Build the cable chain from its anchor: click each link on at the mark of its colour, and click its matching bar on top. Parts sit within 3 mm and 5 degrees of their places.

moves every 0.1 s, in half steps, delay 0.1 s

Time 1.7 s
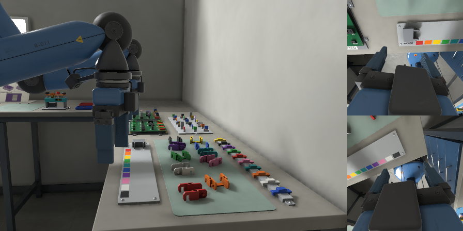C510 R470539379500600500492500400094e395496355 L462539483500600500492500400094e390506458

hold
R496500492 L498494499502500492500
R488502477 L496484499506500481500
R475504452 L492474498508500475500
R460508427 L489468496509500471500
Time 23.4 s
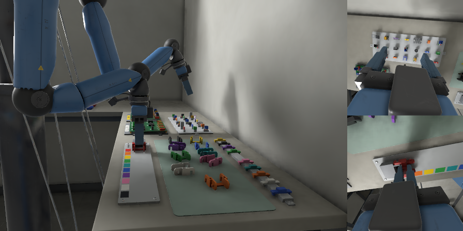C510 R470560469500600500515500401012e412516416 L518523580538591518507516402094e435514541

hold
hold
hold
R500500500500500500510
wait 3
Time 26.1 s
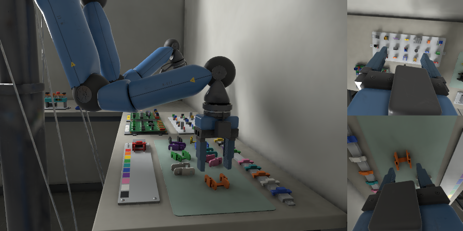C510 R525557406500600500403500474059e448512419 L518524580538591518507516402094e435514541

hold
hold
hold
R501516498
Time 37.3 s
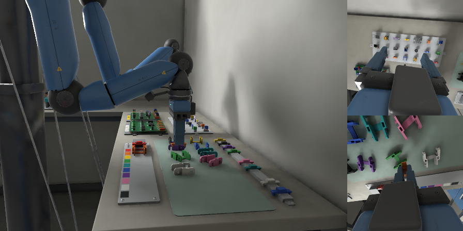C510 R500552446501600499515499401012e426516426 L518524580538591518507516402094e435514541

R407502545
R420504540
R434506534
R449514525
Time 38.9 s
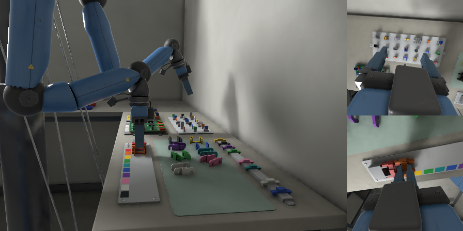C510 R472559460500600500515500401012e407515415 L518523580538591518507516402094e435514541

R500524500
hold
R499510502
R499498502
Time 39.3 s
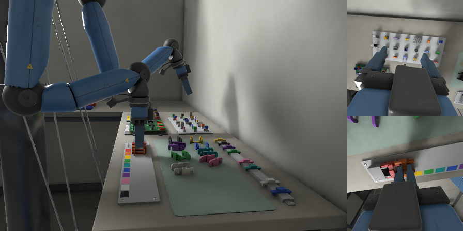C510 R472560460500600500515500401012e407515415 L517523580538591518507516402094e435514541

R499496502
hold
hold
hold
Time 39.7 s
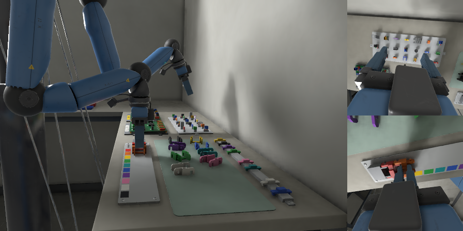C510 R472560460500600500515500401012e407515415 L518523580538591518507516402094e435514541

R500500500500500500500
hold
hold
hold
R500500500500500500510
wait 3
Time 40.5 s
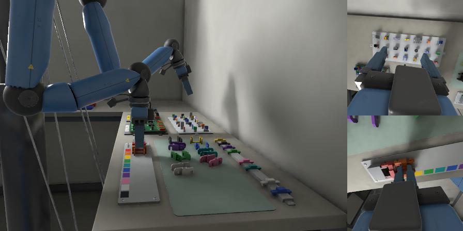C510 R472560460500600500515500401012e407515415 L518523580538591518507516402094e435514541

hold
hold
R500498500
R503486503500498500500
R507474508500496500537
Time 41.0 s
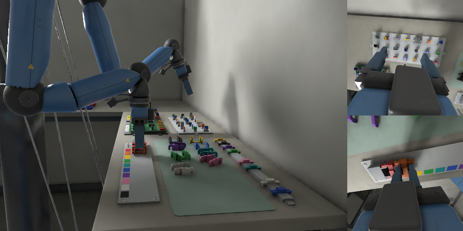C510 R472560460500600499515499401022e407515415 L518524580538591518507516402094e435514541

R530474525500480500500
R556482545500458500500
R576490559500442500500
R583496564500432500500
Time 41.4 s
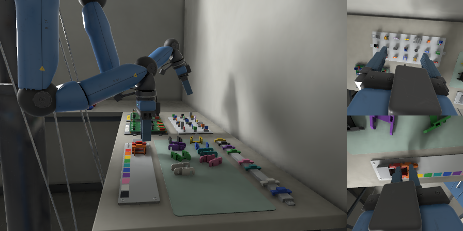C510 R478555465500600500531500405022e416516421 L518523580538591518507517402094e435514541

R585498565500428500500
R585498565500426500500
R585498565500426500500
R583498564501426498500
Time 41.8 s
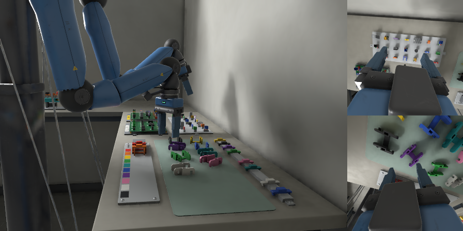C510 R497554480500600499576500435059e435515434 L518524580538591518507516402094e435514541

R576500561501432498500
R570502554500440500500
R557508544501454498500
R544516533501472498500
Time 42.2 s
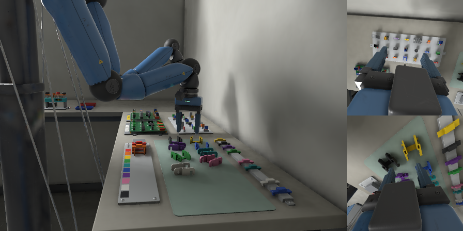C510 R515555493499600499598500481059e451508447 L518524580538591518507516402094e435514541

R526520521501486498500
R511516509
R501510503
R500504500
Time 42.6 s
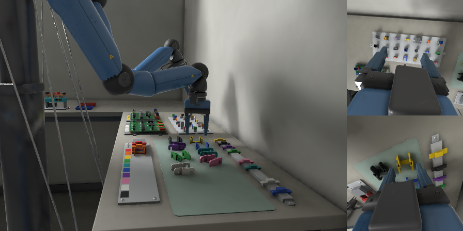C510 R521558498500600499600500495059e457504451 L518524580538591518507516402094e435514541

hold
hold
R500514500
R501530498
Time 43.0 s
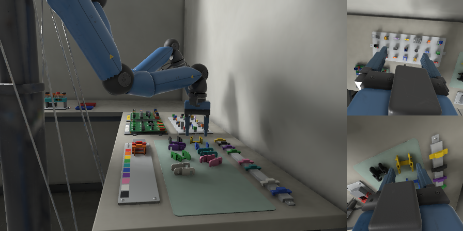C510 R522559498501600500600499495059e457504451 L518524580538591518507516402094e435514541

R499532497
R499524497500500500460
R500512500500500500460
R500504500500500500460
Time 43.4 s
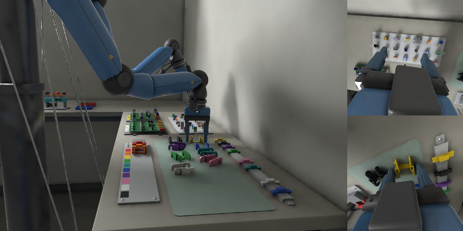C510 R522565498500600500600500495059e457505451 L518524580538591518507516402094e435514541

hold
R498498499500500500460
R500498500500500500490
R500496500500500500490
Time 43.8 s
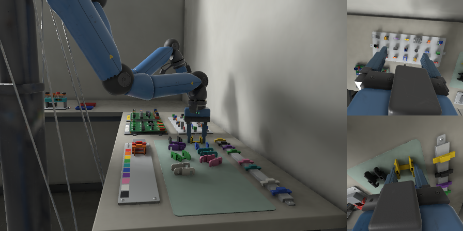C510 R522566498500600500600500495045e457505451 L518524580538591518507516402094e435514541

R500484500500500500490
R498470499500502500500
R489450491500518500500
R480440482500538500500
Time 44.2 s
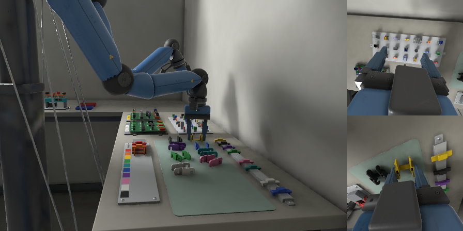C510 R521561497500600500600499492045e456505450 L518524580538591518507516402094e435514541

R471456471502558501500
R463476466501572503500
R460492462499576502500
R460498462500574500500
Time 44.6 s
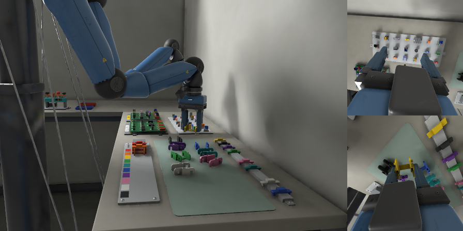C510 R514552491500600500585500448045e449509445 L518524580538591518507516402094e435514541

R459500464500574500500
R459500464499576502500
R460500462499576502500
R462500463500576500500
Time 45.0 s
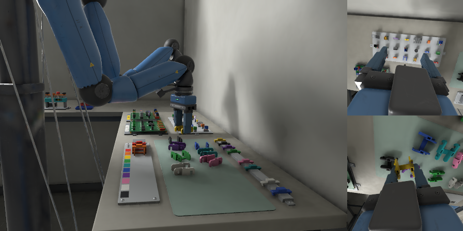C510 R506552484500600500550500413045e443512440 L518524580538591518507516402094e435514541

R459498464500576500500
R459498464500576500500
R459500464500576500500
R460500462500576500500
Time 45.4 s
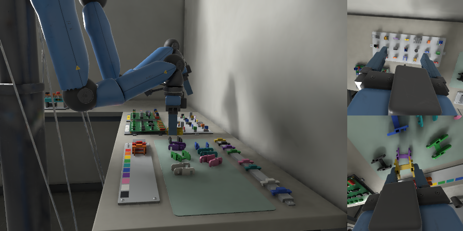C510 R498552476501600500493500400045e434515433 L518524580538591518507516402094e435514541

R460500462500576500500
R462500463499576502500
R461498465499576502500
R461498465500574500500
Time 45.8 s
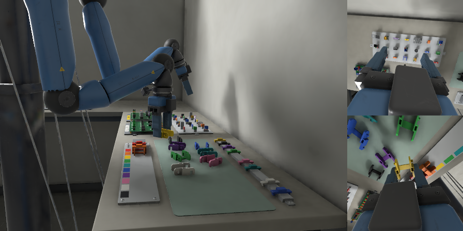C510 R488552467500600500434500425045e422517425 L518524580538591518507516402094e435514541

R463500466500570500500
R465500466500566500500
R463502466500558500500
R462504467500546500500
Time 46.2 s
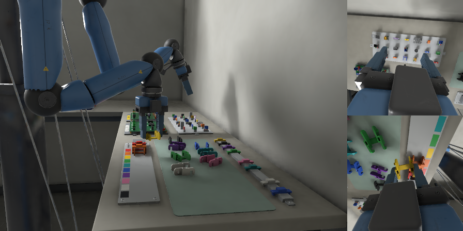C510 R480552460500600500407500464045e415516421 L518524580538591518507516402094e435514541

R467512472500526500500
R474522475
R485522484
R494516495500500500500
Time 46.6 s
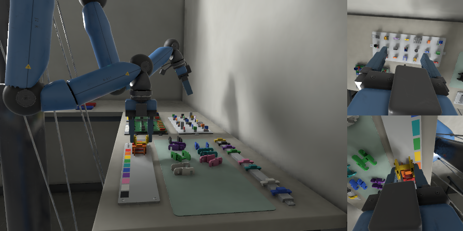C510 R473555453500600500401500485045e405515416 L518523580538591518507516402094e435514541

R498508499
hold
hold
hold
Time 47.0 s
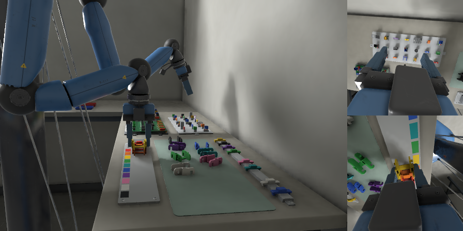C510 R472557453500600500401500485045e404515415 L518524580538591518507516402094e435514541

R502508501
R504518502
R502522501
R500524500
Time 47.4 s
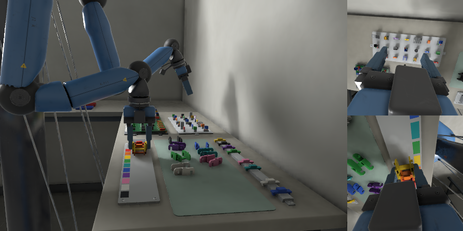C510 R473560453500600500401500485045e404515415 L518524580538591518507516402094e435514541

R500524500
R500522500
R500524500
R500526500
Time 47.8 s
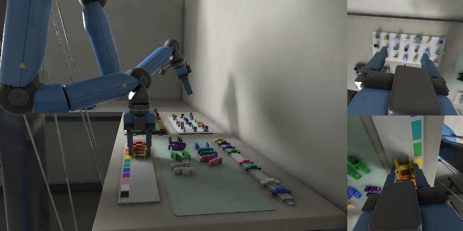C510 R473565453500600500401500485045e403515415 L518523580538591518507516402094e435514541

R500526500
hold
R500512500
R500498500
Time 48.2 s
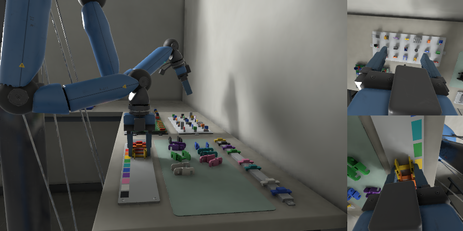C510 R473565453500600500401500485045e403515415 L517524580538591518507516402094e435514541

R500496500
hold
hold
hold
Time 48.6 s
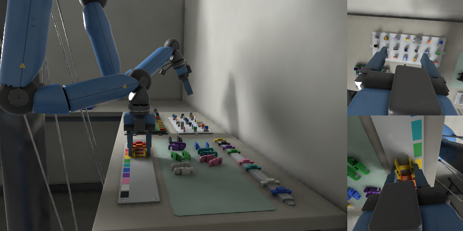C510 R473565453500600500401500485045e403515414 L518524580538591518507516402094e435514541

R502496501500500500510
hold
hold
hold
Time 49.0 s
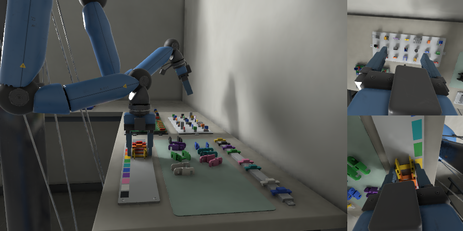C510 R473564453500600500401500485055e403515415 L518523580538591518507516402094e435514541

R498496499
R498486499
R503474503500498500471
R520458514500492500500
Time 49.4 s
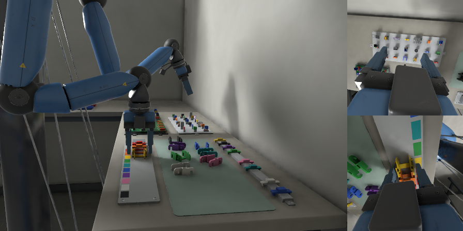C510 R473561453500600500401500485055e404515415 L518523580538591518507516402094e435514541

R542452528500484500500
R569468547500464500500
R588488562500444500500
R597498566499436502500
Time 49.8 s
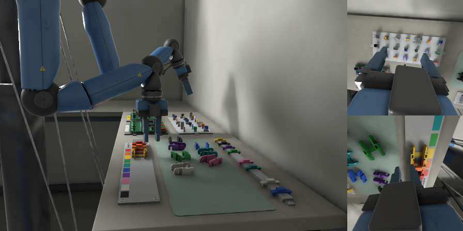C510 R484554461500600500407500464026e415516421 L518523580538591518507516402094e435514541

R597500566500434500500
R595498566501432498500
R595498566501432498500
R597498566500434500500
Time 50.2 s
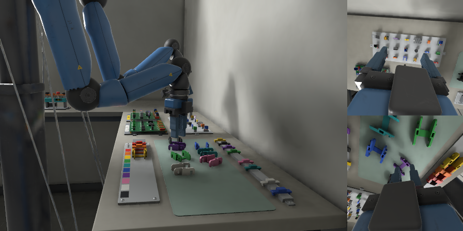C510 R506554475500600500436500423026e437515434 L518524580538591518507516402094e435514541

R597500566500434500500
R597500566501432498500
R594500565501434498500
R585500559501442498500
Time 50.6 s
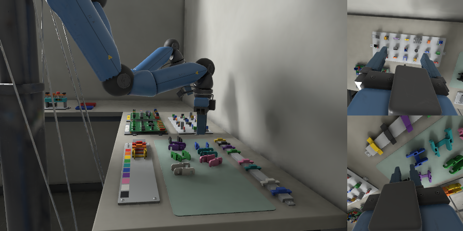C510 R528554490500600499482499402026e458505447 L518524580538591518507516402094e435514541

R574504549501452498500
R558514537501468498500
R540520527501484498500
R522522514501494498500
